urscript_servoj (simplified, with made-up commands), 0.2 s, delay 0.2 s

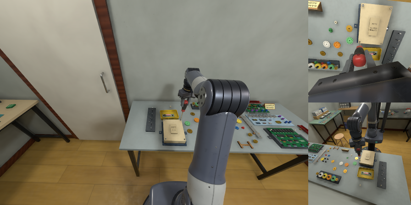R joints 6 36 63 0 81 153, 576 -52 1033, 1 -1 -100, -36 93 -1, 32. Torso joints 469. Base. Camera 26 155 1504, 77 1 -64, 2 -100 0
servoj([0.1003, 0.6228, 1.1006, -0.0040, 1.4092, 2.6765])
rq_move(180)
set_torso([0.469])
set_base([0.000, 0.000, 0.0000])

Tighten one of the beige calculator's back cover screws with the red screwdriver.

servoj([0.1046, 0.6270, 1.0944, 0.0020, 1.4117, 1.8456])
rq_move(201)
set_base([0.000, 0.000, 0.0001])
